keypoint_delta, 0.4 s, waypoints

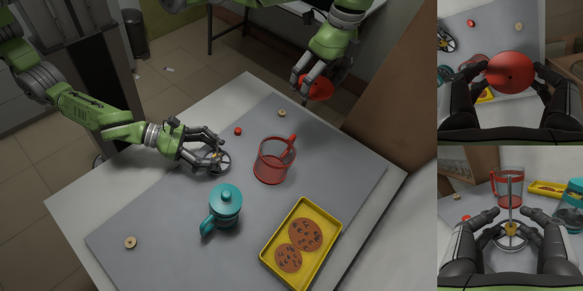R 13 537 363, 96 24 -13, -14 0 -99, 33, tips 18 -24 147, 18 24 147, -18 25 147, -18 -25 147. L 240 387 462, 0 100 0, 86 0 51, 74, tips 18 46 147, 18 -44 147, -18 -46 146, -18 46 147. Base. Camera 600, 3 81 59, 100 -4 0

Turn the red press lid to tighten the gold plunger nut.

R481495504501500502499500493t500498500i500502500m500501500r500500500 L478504490483501498515501503t500493500i503509500m503512499r503488499 B500500500
